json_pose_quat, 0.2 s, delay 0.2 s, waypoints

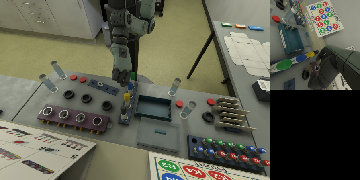R 259 -414 155, -12 -35 -93, 88 -47 6, 28, tips 21 24 130, 22 89 131, 8 52 88, -14 49 78. Base. Camera 572 -648 622, -38 43 -82, 73 68 2
{"arm": {"position": [0.259, -0.414, 0.155], "rotation": [0.122, 0.844, 0.502, -0.143], "gripper": 0.028, "thumb": [0.021, 0.024, 0.130], "index": [0.022, 0.089, 0.131], "middle": [0.008, 0.052, 0.088], "ring": [-0.014, 0.049, 0.078]}, "base": [0.000, 0.000, 0.000]}

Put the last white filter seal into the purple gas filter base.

{"arm": {"position": [0.177, -0.441, 0.116], "rotation": [0.132, 0.842, 0.493, -0.178], "thumb": [0.022, 0.023, 0.129], "index": [0.022, 0.089, 0.130], "middle": [0.008, 0.052, 0.090], "ring": [-0.014, 0.049, 0.079]}}
